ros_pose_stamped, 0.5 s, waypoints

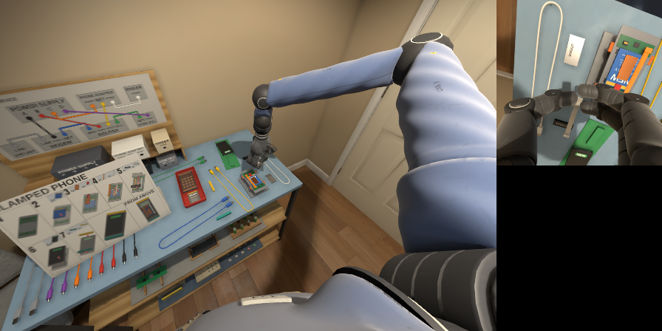R 720 -239 79, 3 -1 -100, -48 88 -2, 1, tips 0 -14 160, 15 7 158, -15 13 160. Base. Head -15 45. Camera 136 -27 695, 68 -17 -71, -25 -97 0
pose: {position: {x: 0.7203, y: -0.2392, z: 0.0793}, orientation: {x: -0.249, y: 0.968, z: -0.008, w: 0.012}}
gripper: {position: 0.0011}
thumb: {thumb_x: 0.0000, thumb_y: -0.0140, thumb_z: 0.1595}
index: {index_x: 0.0152, index_y: 0.0065, index_z: 0.1585}
middle: {middle_x: -0.0152, middle_y: 0.0128, middle_z: 0.1604}
base: {forward: 0.0000, left: 0.0000, turn_left: 0.000}
head: {pan: -0.254, tilt: 0.788}

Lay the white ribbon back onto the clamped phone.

pose: {position: {x: 0.6097, y: -0.2254, z: 0.0745}, orientation: {x: -0.251, y: 0.968, z: -0.005, w: 0.010}}
gripper: {position: 0.0000}
thumb: {thumb_x: 0.0000, thumb_y: -0.0107, thumb_z: 0.1578}
index: {index_x: 0.0152, index_y: 0.0064, index_z: 0.1585}
middle: {middle_x: -0.0152, middle_y: 0.0075, middle_z: 0.1576}
